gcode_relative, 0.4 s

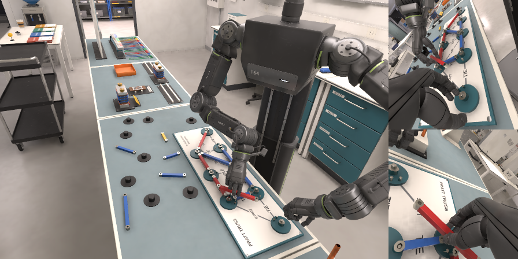R 389 67 65, 0 0 -100, 93 36 0, 6, tips 13 32 105, 18 52 107, 3 51 106, -9 34 56, -18 33 50. L 382 279 79, 0 -1 -100, 3 100 -1, 30, tips 13 -18 104, 20 -61 106, 5 -61 106, -8 -34 56, -18 -33 50. Base. Camera 980 321 737, -66 -51 -55, -63 77 3

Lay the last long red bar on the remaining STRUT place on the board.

T1 G91 G1 X4.7 Y57.9 Z-11.6 A0.3 B0.2 C-1.3 S0.0
T2 G91 G1 X0.0 Y0.3 Z-0.1 A0.0 B0.0 C0.0 S30.3
